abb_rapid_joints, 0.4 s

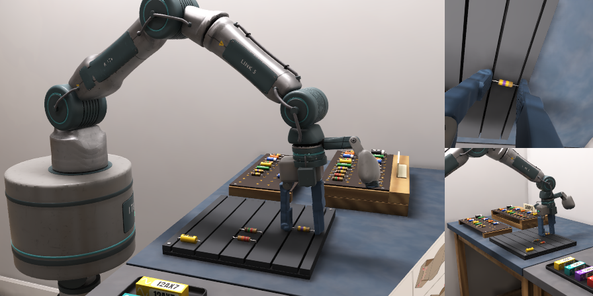R joints 34 50 75 2 48 77, 610 -391 15, 11 -5 -99, 91 -39 12, 49. Torso joints 161. Camera 392 -1283 394, 3 97 -23, 100 -3 -1
MoveAbsJ [34.5,50.2,74.9,1.9,47.7,77.2], vmax, fine, tool0;
g_MoveTo 49.4;
Set_torso [161.0];

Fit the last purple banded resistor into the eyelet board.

MoveAbsJ [34.5,49.3,76.0,1.9,46.9,77.1], vmax, fine, tool0;
g_MoveTo 43.3;
